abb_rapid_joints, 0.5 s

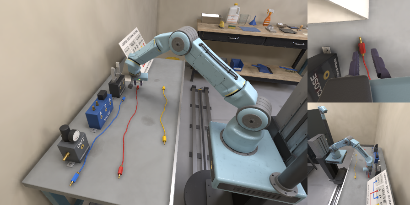R joints 22 53 -3 76 -36 49 60, 642 -320 46, 6 -35 -93, -99 -16 -1, 28. Torso joints 531. Camera 383 562 608, 12 -78 -62, -98 -18 4
MoveAbsJ [22.3,52.8,-2.8,75.8,-35.8,48.7,60.4], vmax, fine, tool0;
g_MoveTo 27.5;
Set_torso [531.0];

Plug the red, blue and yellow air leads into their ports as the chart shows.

MoveAbsJ [22.6,55.6,-2.1,75.3,-37.2,46.9,64.0], vmax, fine, tool0;
